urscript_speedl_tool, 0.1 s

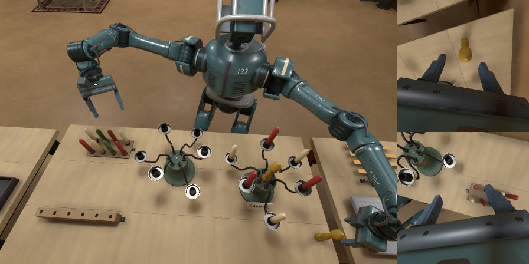R -334 533 456, 17 90 -39, -92 0 -40, 85. L 499 671 63, 1 100 0, -54 0 -84, 65. Base. Camera 846, 1 83 56, 100 -1 0

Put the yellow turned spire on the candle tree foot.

speedl(in_tool([0.000, 0.000, 0.000, 0.00, 0.00, 0.00]), a=5) # right
rq_move(58) # right
speedl(in_tool([-0.008, 0.013, 0.102, 0.00, 0.00, 0.00]), a=5) # left
rq_move(105) # left
set_base([0.000, 0.000, 0.00])
